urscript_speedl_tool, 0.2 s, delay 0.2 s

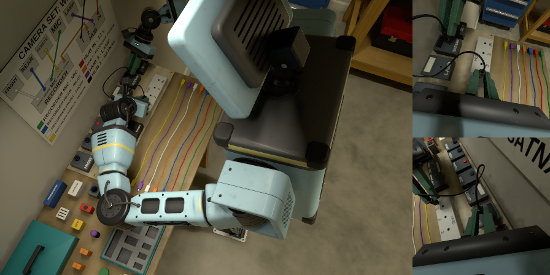R -261 1033 752, -41 71 -57, -81 0 58, 12. L -203 1033 622, 25 71 66, 93 0 -36, 12. Base. Camera 1113, 2 91 42, 100 -3 0

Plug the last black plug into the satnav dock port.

speedl(in_tool([0.000, 0.000, 0.000, 0.00, 0.00, 0.00]), a=5) # right
rq_move(255) # right
speedl(in_tool([-0.002, -0.001, 0.001, 0.00, 0.00, 0.00]), a=5) # left
rq_move(255) # left
set_base([0.000, 0.000, 0.00])
